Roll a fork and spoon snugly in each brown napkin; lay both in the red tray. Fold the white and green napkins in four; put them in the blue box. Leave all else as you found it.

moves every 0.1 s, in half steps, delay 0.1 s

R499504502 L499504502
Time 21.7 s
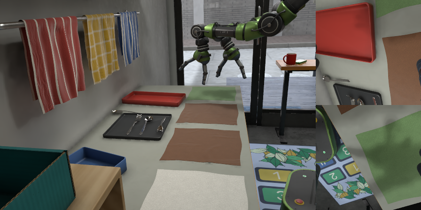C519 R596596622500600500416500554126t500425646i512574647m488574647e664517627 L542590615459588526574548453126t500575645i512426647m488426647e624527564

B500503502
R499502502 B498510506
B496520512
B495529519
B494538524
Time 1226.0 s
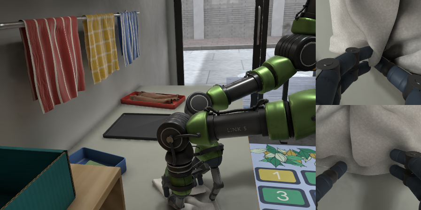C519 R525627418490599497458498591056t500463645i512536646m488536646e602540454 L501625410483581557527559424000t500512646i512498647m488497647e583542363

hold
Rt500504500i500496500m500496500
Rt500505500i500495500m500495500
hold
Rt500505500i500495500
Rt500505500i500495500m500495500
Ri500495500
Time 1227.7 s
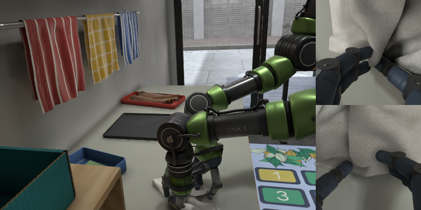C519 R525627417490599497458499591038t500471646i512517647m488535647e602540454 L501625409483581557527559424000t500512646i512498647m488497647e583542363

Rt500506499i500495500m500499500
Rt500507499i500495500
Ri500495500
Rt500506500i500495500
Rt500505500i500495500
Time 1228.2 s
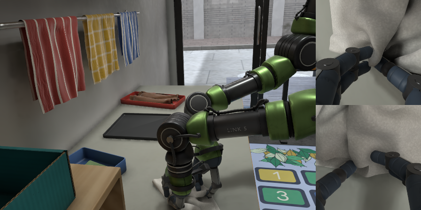C519 R525627418490599497458499591030t500476646i512511647m488534646e601540454 L501625410484581557527559424000t500512646i512498647m488497647e583542363

Rt500505500i500495500
Rt500506500i500494500
Ri500494499
Rt500507499i500494499
Rt500507499i500495499
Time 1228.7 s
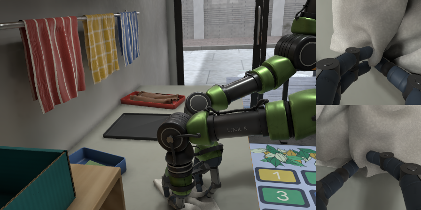C519 R525627417490599496458499591024t500479646i512505647m488534647e601540454 L501625409483581557527559424000t500512646i512498647m488497647e583542363

Rt500507499
Rt500506499m500501500
Rt500506499
hold
Rt500506500
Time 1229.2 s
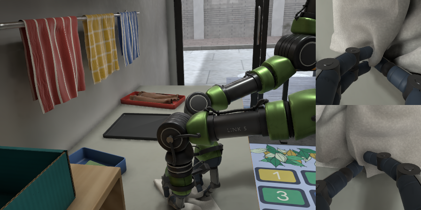C519 R525627417489599496458499591016t500485646i512502647m488533646e601540454 L501625409484581557527559424000t500512646i512498647m488497647e583542363

Rt500505500
Rt500505500
Rt500506499
Rt500507499
hold
Rt500502499m500499500
Rt500508496i500493497m500495499
Rt500513494i500489495m500490499
Rt500517492i500486493m500488498
hold
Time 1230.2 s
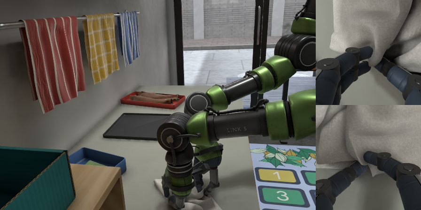C519 R525627417489599496458499591009t500490645i512502647m488530646e602540454 L501625409484581557527559424000t500512646i512498647m488497647e583542363

R504506501
Rt500514493m500497499
Rm500498500
hold
Rt500514494
hold
hold
Rm500499500
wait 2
Rt500514494
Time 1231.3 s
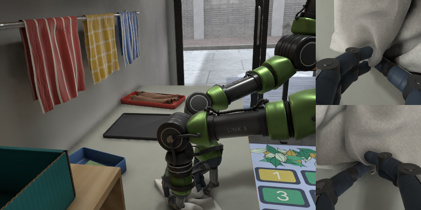C519 R525627417489599496458499591001t500493644i512503647m488520644e602540454 L501625410484581557527559424000t500512646i512498647m488497647e583542363

hold
Rt500514493
Rt500514493
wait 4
Rt500520489i500479490m500494498
R502504501t500524486i500477488m500491497
hold
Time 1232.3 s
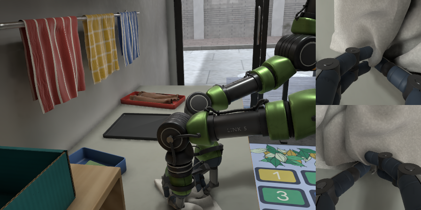C519 R525627417489599496458499591000t500495644i512504647m488517644e602540454 L501625410484581557527559424000t500512646i512498647m488497647e583542363

R504504501t500523486i500476487m500494498
hold
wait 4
R504498501501500504500 L500496500t500474486i500520489m500522488
R504490499500500510500 L500492500t500474485m500523487
R506484499502502516500 L502488500
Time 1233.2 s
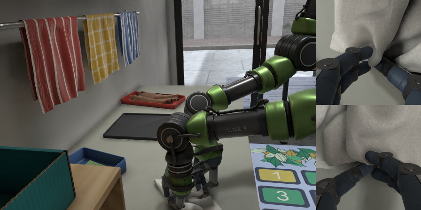C519 R525627417489599497458498591000t500498643i512504647m488511642e602540454 L501625409484581557527559424000t500512646i512498647m488497647e583542363

R505478497500502518500 L502484500i500520488
R505470497503502522500t500518489i500477488m500500501 L502478500500502498500
R506466499506500523500t500512494i500482492m500504502 L502470500499504496500
R506464499510500526500t500507497i500486494m500509503 L500464500499504494500
R504464499510500526500m500507502 L500462502498506492500
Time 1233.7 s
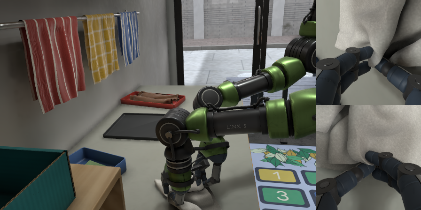C519 R525623417476597499459491591000t500499643i512504648m488512643e612543456 L501621409485581557527558423000t500512645i512498646m488497647e583542363

R504464499510502526500t500508496 L500462502498506492500
R504466499510502524500 L500464500498504492500
R504474499508502519500 L500474500
hold
R502494500501500504500
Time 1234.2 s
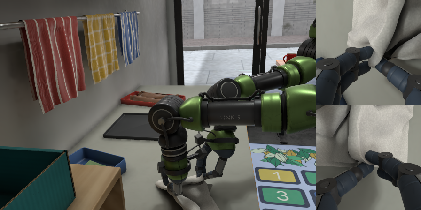C519 R525616417460591506463478590000t500499643i512505648m488519644e622545457 L501614409491582556527556422000t500512645i512498646m488497647e581542363

hold
hold
hold
hold
hold
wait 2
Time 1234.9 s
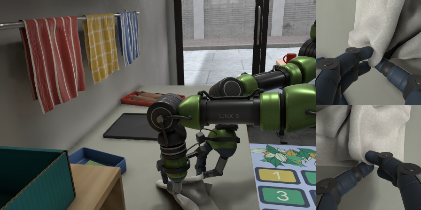C519 R525615417458591506463477590000t500499643i512505648m488519644e622545458 L501613409491582556527556422000t500512645i512498646m488497647e581541363

R502502501
R499510506495500497500i500486494m500501500
R495520514490500494500t500507496i500487494
R492528518488500491500t500507497
R492530520486502491500t500506497m500501500
R495520514490502492500t500495501i500499498m500506502
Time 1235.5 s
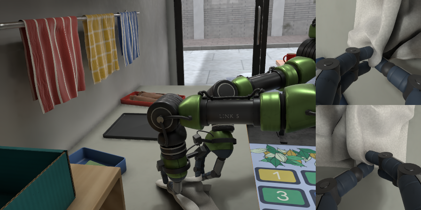C519 R524618419461592502462483591000t500499643i512505648m488519644e621544458 L501613409491582556528556422000t500512645i512498646m488497647e581541363

R499510506t500481502i500513499m500515502
R502500500497500497500t500462502i500536499m500520502
R506498499t500463502i500535499m500517501
Rt500474500m500510500
R506498499500500498500t500489499
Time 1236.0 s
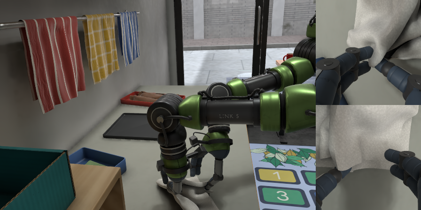C519 R524620420464593498462487592055t500464646i512534648m488538647e618544458 L501613409491582556527556422000t500512645i512498646m488497647e581541363

R506498499499500496500
R503496497i500501500
R503496497497500497500
hold
R506496499
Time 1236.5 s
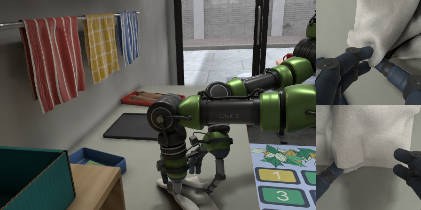C519 R525620419466594497462489592066t500458645i512541647m488541647e618544458 L501614409491582556528556422000t500512645i512498646m488497647e581541363

R506496499500500498500
R505496497
R505496497499500496500
R505496497
R505496497
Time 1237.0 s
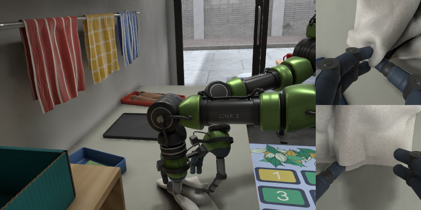C519 R525619419468595497462490592066t500458645i512541647m488541647e618544458 L501613409491582556527556422000t500512645i512498646m488497647e581541363

R505496497500500498500
R505494497
R505494497501502496500
R505494497
R505496495
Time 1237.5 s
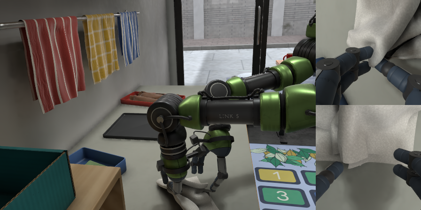C519 R526619418470595497462491592066t500458645i512541647m488541647e618544457 L501613409491582556528556422000t500512645i512498646m488497647e581541363

R505496495500500498500
R503496497
hold
hold
hold
R498506492500502492500
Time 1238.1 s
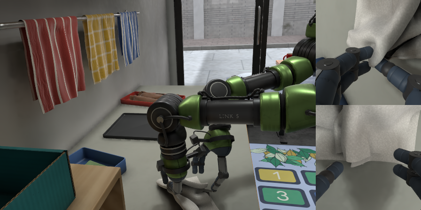C519 R527618417471596497462492592066t500458645i512541647m488541647e617544457 L501613409491582556528556422000t500512645i512498646m488497647e581541363

R494514483499506486500
R490518476499508480500
R490520476499508480500
R492520481
R495522489500502492500
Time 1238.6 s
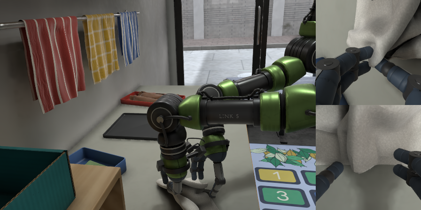C519 R525621414480598497465495594066t500458645i512541647m488541647e610542455 L501614409491583556528556422000t500512645i512498646m488497647e581541363

R499524496
R500522498 L504498501
R502516500
hold
hold
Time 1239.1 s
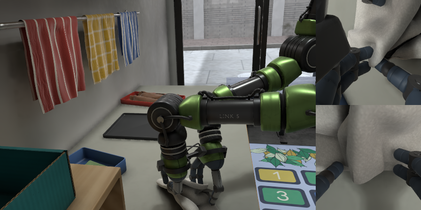C519 R524626413484599498466497594066t500458645i512541647m488541647e606541453 L501613409491582556528556422000t500512645i512498646m488497647e581541363

hold
R500498502t500504500i500496500m500496500
R499498502t500505500i500495500m500495500
R497498503t500505500i500495500m500495500
R497498503t500505500i500495500m500495500
R497498503t500505500i500495500m500495500
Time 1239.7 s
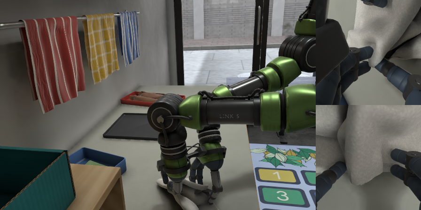C519 R524626413484599498466497594057t500462645i512537647m488536647e605541453 L501613410491582556528556422000t500512645i512498646m488497647e581541363

R497498503t500505500i500495500m500495500
Rt500505500i500495500m500495500
Rt500505500i500495500m500495500
Rt500505500i500495500m500495500
Rt500505500i500495500m500495500
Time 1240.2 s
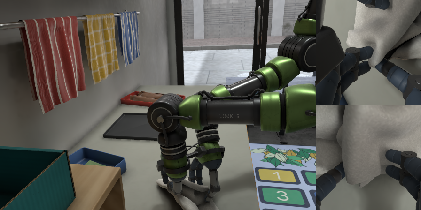C519 R523626413484599498466497594044t500469645i512530647m488530647e604540453 L501614410491582556528556422000t500512645i512498646m488497647e581541363

Rt500505500i500495500m500495500
Rt500505500i500495500m500495500
Rt500505500i500495500m500495500
Rt500505500i500495500m500495500
Rt500505500i500495500m500495500
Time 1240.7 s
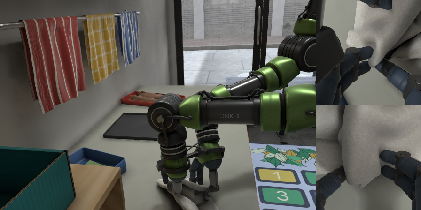C519 R523626413484599498466497594029t500477645i512523647m488523647e604540453 L501614410491582556528556422000t500512645i512498646m488497647e581541363

Rt500505500i500495500m500495500
Rt500505500i500495500m500495500
Rt500505500i500494500m500495500
Rt500505500i500494500m500495500
Rt500505500i500494500m500495500
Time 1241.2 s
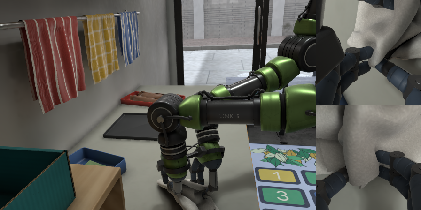C519 R523626413484599498466497594015t500484645i512516647m488516647e604540453 L501614410491582556528556422000t500512645i512498646m488497647e581541363

Rt500505500i500494500m500495500
Rt500505500i500494500m500495500
Rt500505500i500494500m500495500
Rt500505500i500494500m500495500
Rt500505500i500494499m500495500
